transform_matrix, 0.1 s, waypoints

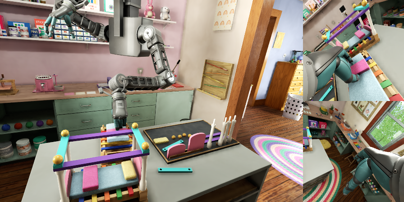R 544 49 517, 0 0 -100, 100 0 0, 96, tips 15 -12 123, 21 106 124, 4 106 125, -13 107 122. L 545 434 125, 0 0 -100, -63 -78 0, 22, tips 15 -21 124, 15 -71 125, 6 -45 63, -10 -43 55. Base. Camera 1006 909 507, -79 -51 -34, -56 82 6
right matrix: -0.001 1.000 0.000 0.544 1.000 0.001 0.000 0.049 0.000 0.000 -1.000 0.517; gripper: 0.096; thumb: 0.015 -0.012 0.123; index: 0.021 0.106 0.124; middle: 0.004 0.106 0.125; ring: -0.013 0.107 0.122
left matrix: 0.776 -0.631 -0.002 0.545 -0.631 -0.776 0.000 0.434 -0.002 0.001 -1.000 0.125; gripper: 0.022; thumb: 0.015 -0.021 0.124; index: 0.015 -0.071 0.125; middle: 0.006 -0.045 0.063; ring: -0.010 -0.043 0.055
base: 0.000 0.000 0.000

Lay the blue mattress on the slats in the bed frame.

right matrix: -0.001 1.000 0.000 0.544 1.000 0.001 0.000 0.049 0.000 0.000 -1.000 0.516
left matrix: 0.766 -0.643 -0.002 0.545 -0.643 -0.766 0.000 0.434 -0.002 0.002 -1.000 0.126; gripper: 0.006; thumb: 0.015 -0.032 0.122; index: 0.017 -0.060 0.123; ring: -0.010 -0.042 0.056
